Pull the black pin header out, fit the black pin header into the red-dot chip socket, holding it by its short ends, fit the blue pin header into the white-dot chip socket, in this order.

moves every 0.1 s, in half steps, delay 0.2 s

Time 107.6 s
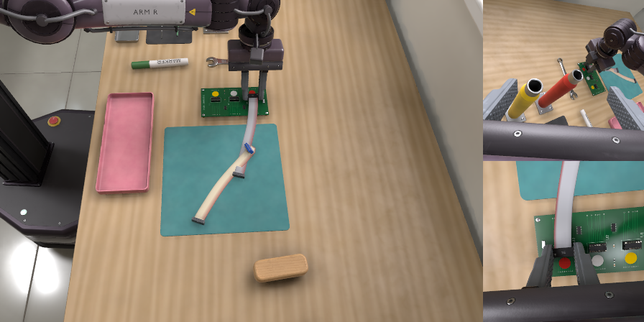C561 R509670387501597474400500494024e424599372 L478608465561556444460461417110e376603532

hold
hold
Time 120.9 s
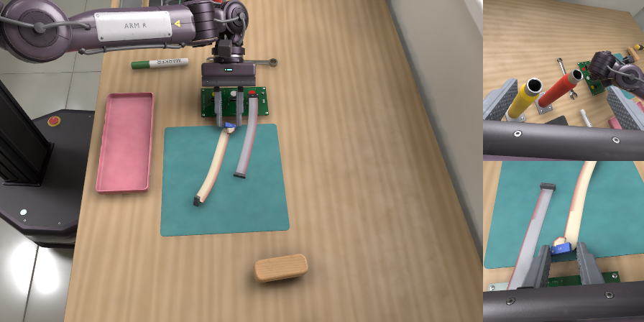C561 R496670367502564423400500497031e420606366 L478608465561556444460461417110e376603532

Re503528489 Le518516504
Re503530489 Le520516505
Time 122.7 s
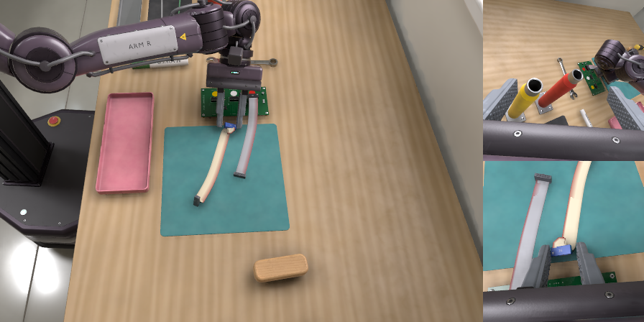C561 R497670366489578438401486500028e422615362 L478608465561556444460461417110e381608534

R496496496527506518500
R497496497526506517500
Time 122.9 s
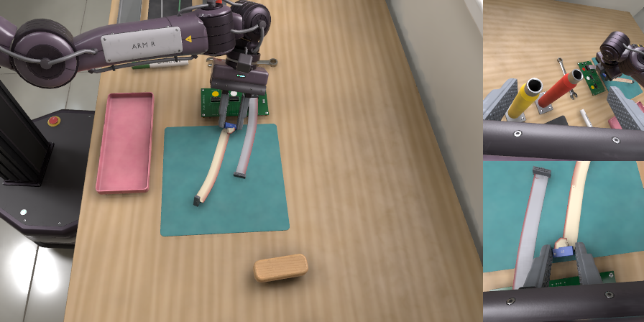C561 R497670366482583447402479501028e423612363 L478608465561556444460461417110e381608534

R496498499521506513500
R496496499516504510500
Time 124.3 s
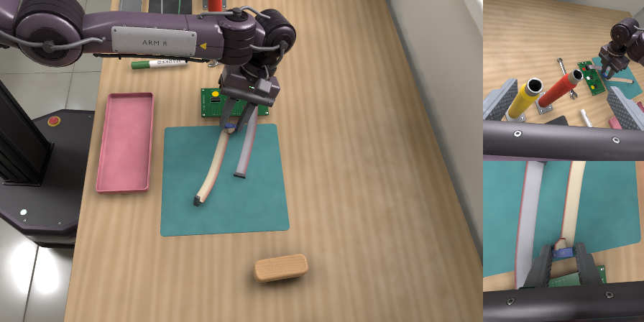C561 R497669366466588467407464500028e427604365 L478608465561556444460461417110e381608534

R497498497
R497498497500500500472
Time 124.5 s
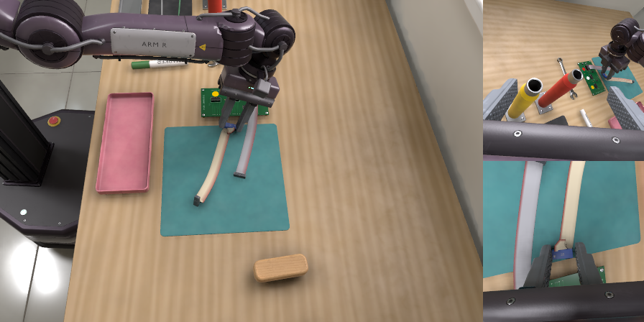C561 R497669366466588467407464500028e427604365 L478608465561556444460461417110e381608534

hold
hold
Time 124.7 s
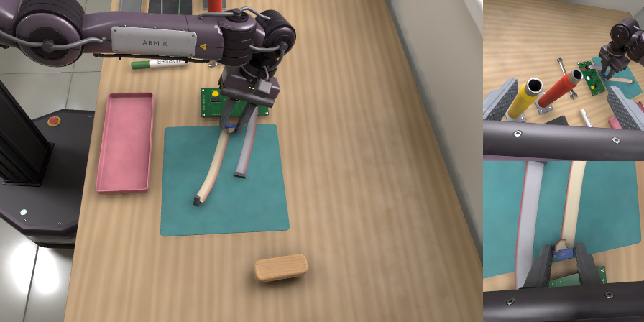C561 R497669366466588467407464500028e428603365 L478608465561556444460461417110e381608534

hold
hold
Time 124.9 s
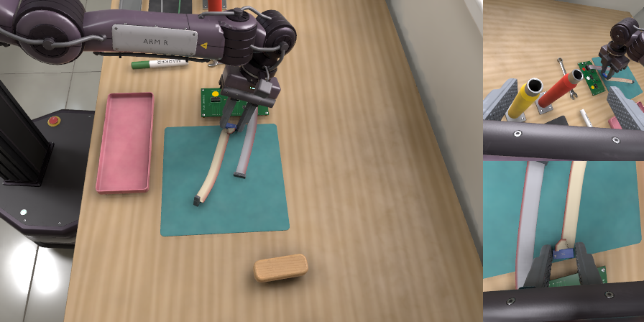C561 R497669366466588467407464500025e428602366 L478608465561556444460461417110e381608534

hold
hold
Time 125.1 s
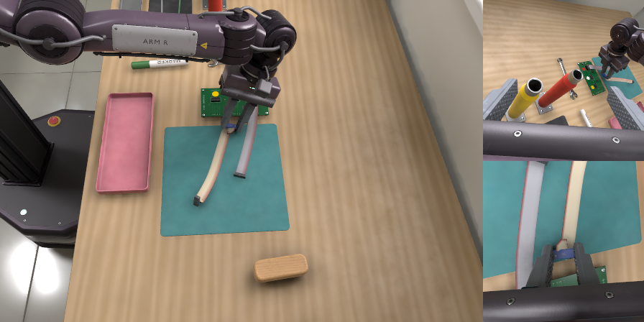C561 R497669366466588467407464500024e428602366 L478608465561556444460461417110e381608534

hold
R496492501503498494500
R497486503504498487500
R500486511504498476500
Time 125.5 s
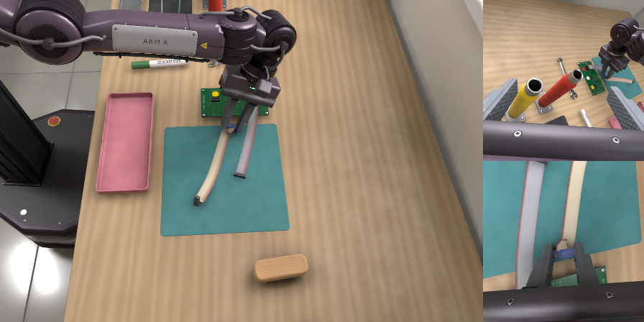C561 R497668366468589468406466499024e427605365 L478608465561556444460461417110e381608534

R504486524505496469500
R509492534507496467500
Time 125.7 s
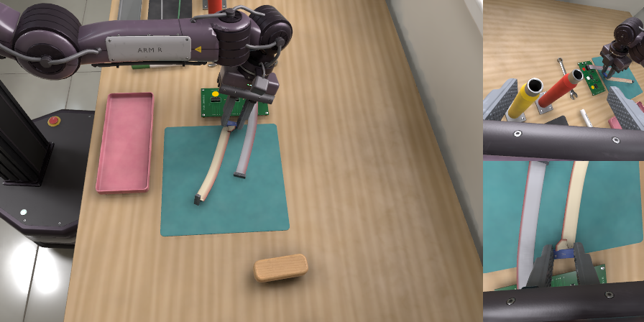C561 R498667367473591469404471498024e425609363 L478608465561556444460461417110e381608534

R513496541505496469500
R509498545504496476500
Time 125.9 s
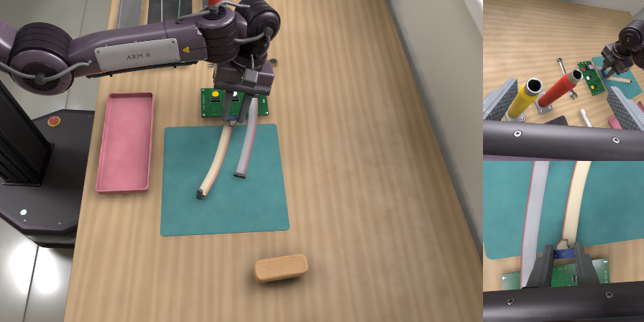C561 R499666371489595471401487496024e418619362 L478608465561556444460461417110e381608534

R500500545504498484500
R495500540503500491500 L497498497
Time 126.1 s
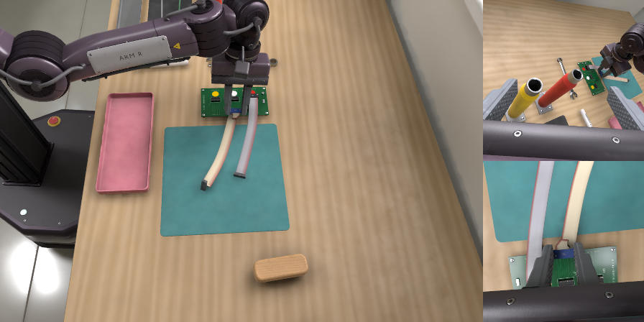C561 R500666376498596472400497494024e416622362 L478608465561556444460461417110e381608534

R495500531
R492500523
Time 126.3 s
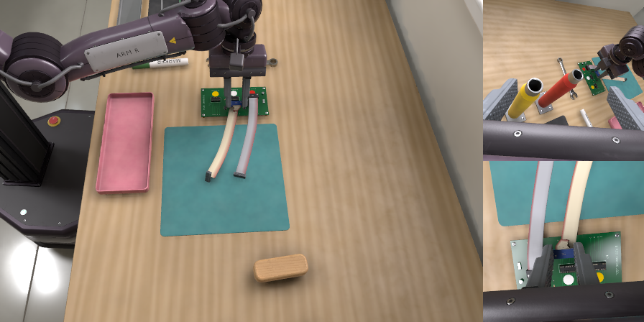C561 R500666381502596473400500494024e415623363 L478608465561556444460461417110e381608534

R489498514
R490498507
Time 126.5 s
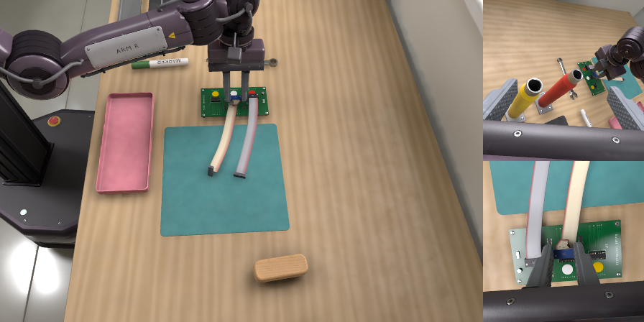C561 R499666384502596473400500494024e415623364 L478608465561556444460461417110e381608534

hold
hold
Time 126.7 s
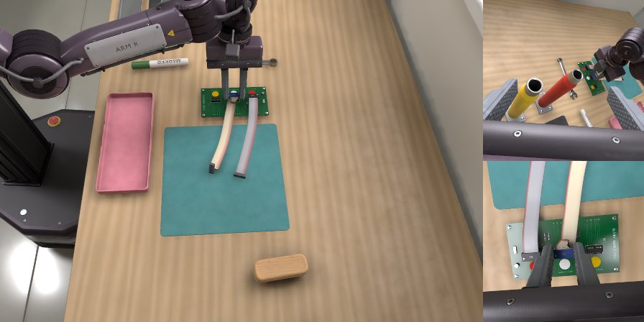C561 R499666385502596473400500494024e414623365 L478608465561556444460461417110e381608534

hold
hold
hold
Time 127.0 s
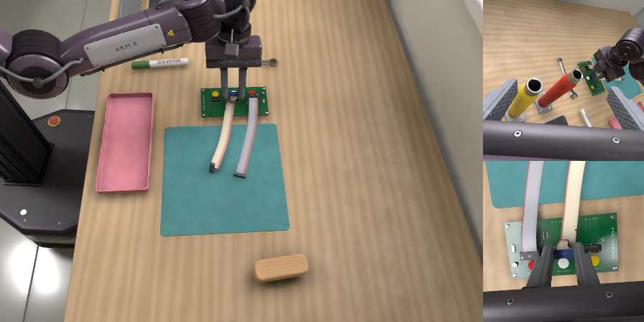C561 R499666385502596473400500494024e414623365 L478608465561556444460461417110e381608534

R500500500
R503500500
R500498500
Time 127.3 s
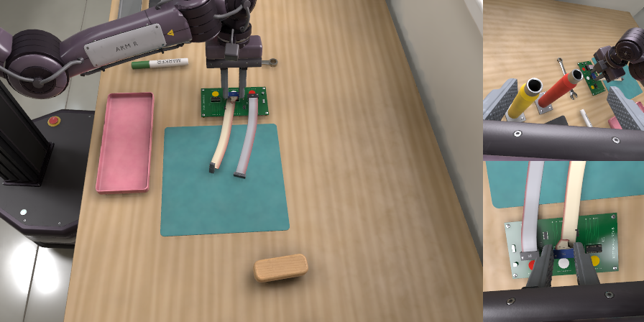C561 R499666385502596473400500494024e415623365 L478608465561556444460461417110e381608534

hold
hold
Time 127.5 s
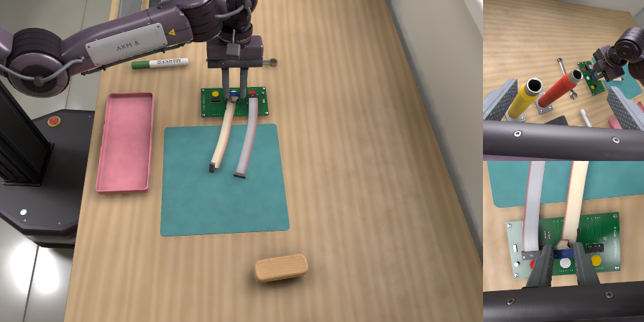C561 R499666385502596473400500494024e415622365 L478608465561556444460461417110e381608534

hold
R497500497
R497504497500498500500
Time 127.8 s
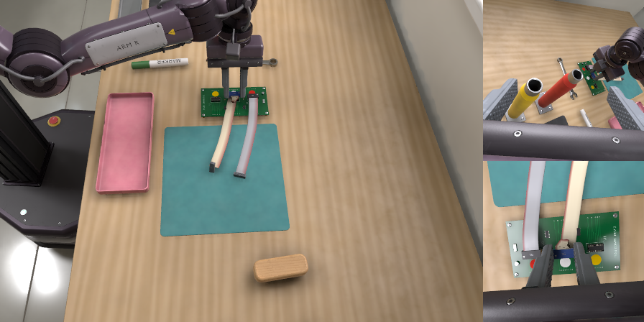C561 R499666385502596473400500494024e415623365 L478608465561556444460461417110e381608534

R497508497
R497510497
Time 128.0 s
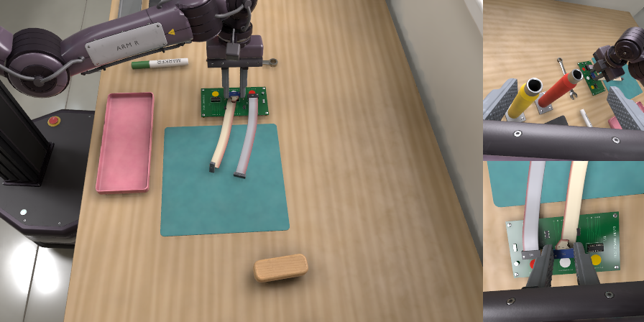C561 R499667385502596473400500494024e415623365 L478608465561556444460461417110e381608534

R497514497
R497520497
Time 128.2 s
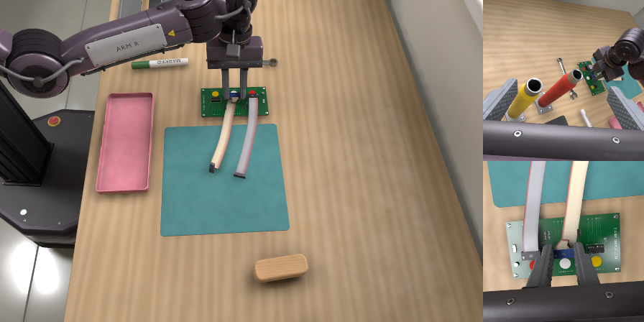C561 R499667385502596473400500493024e415623365 L478608465561556444460461417110e381608534

R497524497
R497524497
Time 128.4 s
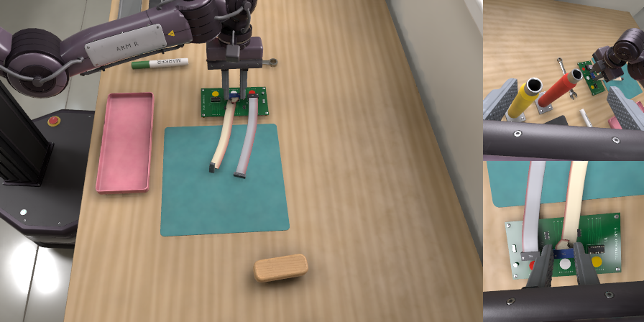C561 R499667385502596473400501493024e415623365 L477608465561556444460461417110e381608534

R497524497
R497520497
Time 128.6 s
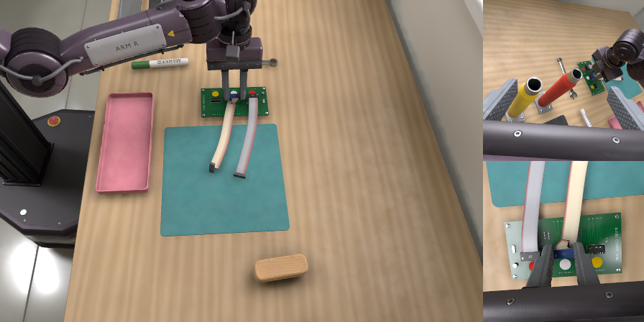C561 R499668385503596473400501493024e415622365 L477608465561556444460461417110e381608534

R497512497
R497504497
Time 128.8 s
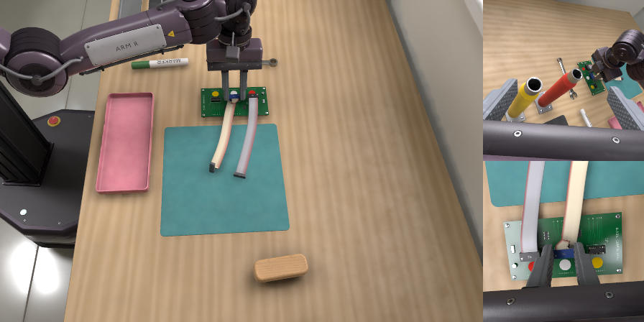C561 R499668385503596472400501493024e415622365 L477608465561556444460461417110e381608534

R497498497
R497494497
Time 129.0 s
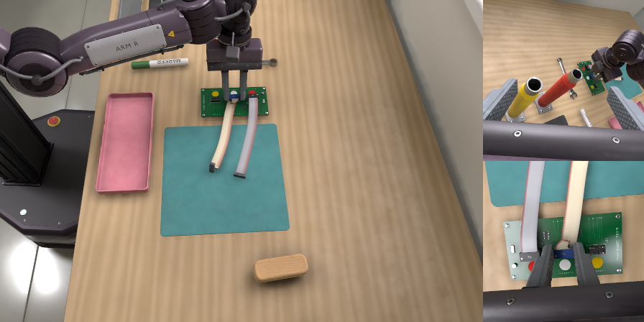C561 R499668385502596472400501493024e415623365 L478608465561556444460461417110e382608534

hold
R497492497
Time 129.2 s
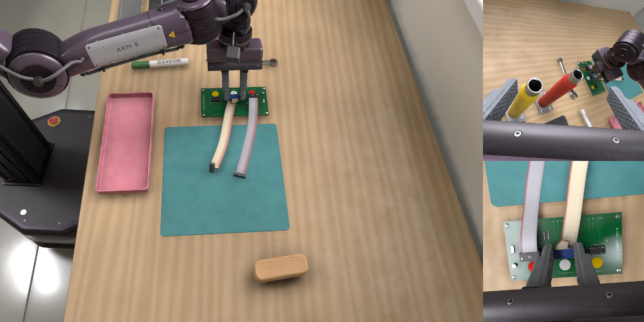C561 R499668385502596473400500493024e415623365 L478608465561556444460461417110e381608534

hold
hold
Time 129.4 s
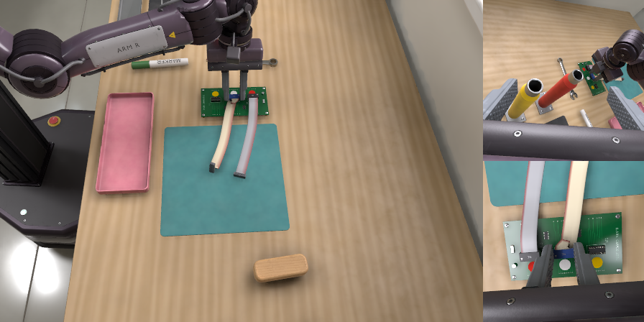C561 R499668385502596473400500493024e415623365 L478608465561556444460461417110e381608534

R497492497500500500510
R497492497500500500507
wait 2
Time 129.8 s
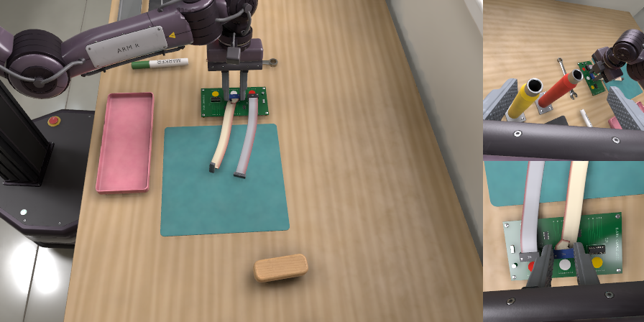C561 R499668385502596473400500493024e414623365 L478608465561556444460461417110e381608534

hold
hold
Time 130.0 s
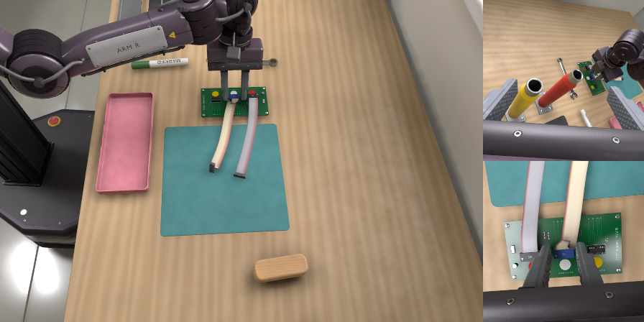C561 R499667385502596473400500493031e415623365 L478608465561556444460461417110e381608534

R497494500
R497480500
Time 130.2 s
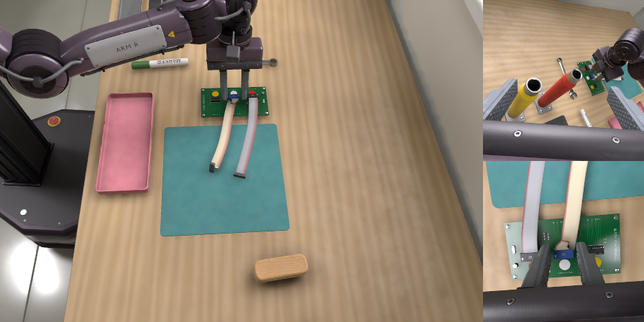C561 R499667385502596473400500493031e415623365 L477608465561556444460461417110e381608534

R497458500
R497434500
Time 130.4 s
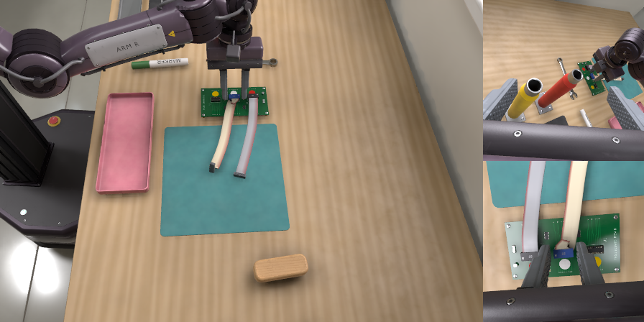C561 R499666385502596473400500493031e415623365 L478608465561556444460461417110e381608534

R497424500
R499428501
